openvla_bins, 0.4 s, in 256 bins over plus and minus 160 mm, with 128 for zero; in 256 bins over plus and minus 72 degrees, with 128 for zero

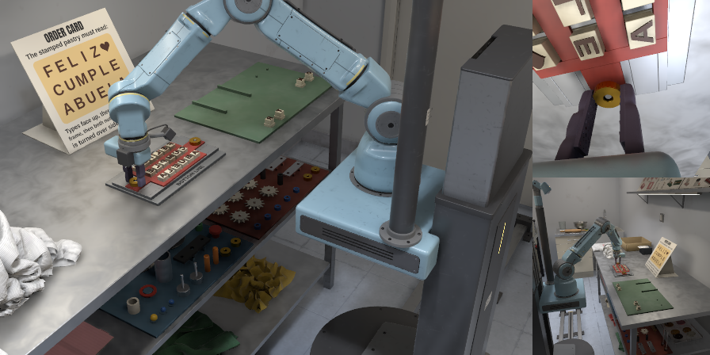R -286 6 1557, 2 85 53, 84 28 -47, 25. Base. Camera 1739, -1 -84 -55

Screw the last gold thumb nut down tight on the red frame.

121 130 124 130 200 175 69 128 128 128
